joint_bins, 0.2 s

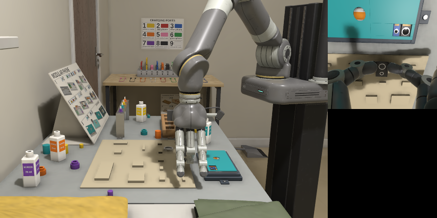R joints -28 47 9 88 -22 52 -48, 568 347 38, -1 1 -100, 28 96 1, 19, tips 0 -23 158, 30 120 161, 0 20 160, -30 121 160. Torso joints 727. Camera 914 1213 407, -29 -93 -23, -96 29 2

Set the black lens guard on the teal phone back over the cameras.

113 125 114 130 140 126 180 28 128 128 128 128 128 128 128 128 128 128 128 128 128
